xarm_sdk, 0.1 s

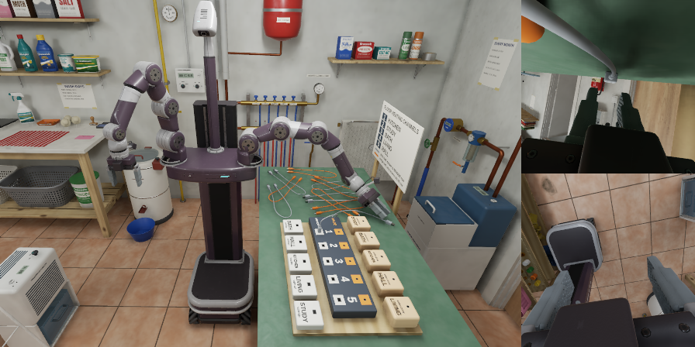R 285 -323 195, 0 0 -100, 0 -100 0, 94. L 272 801 41, 61 62 -48, -71 70 0, 27. Base. Camera 1330 242 823, -88 0 -48, -1 100 1
right.set_servo_cartesian([285.1, -322.6, 195.3, 179.9, -0.1, 0.0])
right.set_gripper_position(850)
left.set_servo_cartesian([271.9, 800.9, 41.5, -179.8, 61.1, -134.2])
left.set_gripper_position(242)
base.move(0.0, 0.0, 0.0)

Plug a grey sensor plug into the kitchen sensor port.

right.set_servo_cartesian([285.0, -322.9, 195.2, 179.9, -0.1, 0.0])
left.set_servo_cartesian([279.7, 807.9, 33.1, -180.7, 60.9, -134.5])
base.move(0.2, 0.0, 0.0)
